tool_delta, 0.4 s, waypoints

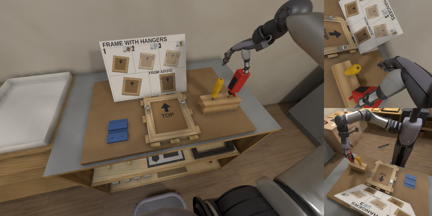R 284 305 443, 10 99 -12, -52 15 84, 81, tips 12 -11 103, 18 86 105, 4 89 106, -10 90 102. Base. Head -12 52. Camera 579, 0 79 62, 100 0 0

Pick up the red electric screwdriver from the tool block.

R451483482484505540500t500500500i500503498m500501500r500500500 B500500500
